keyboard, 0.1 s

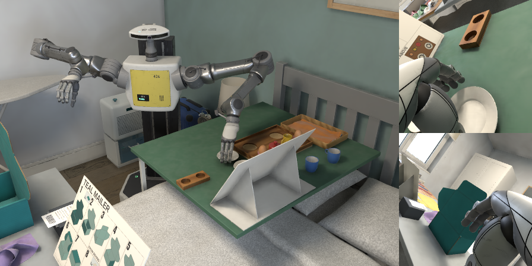R -615 716 1677, -6 81 -58, -10 -58 -81, 69, tips 12 8 134, 25 94 136, 7 93 135, -11 94 131. L 116 951 1587, 0 100 0, 23 -1 97, 104, tips 8 16 130, 25 -119 131, 7 -118 132, -11 -119 128. Base. Camera 978, -1 47 88, 100 1 0

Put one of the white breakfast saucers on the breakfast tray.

L> f2
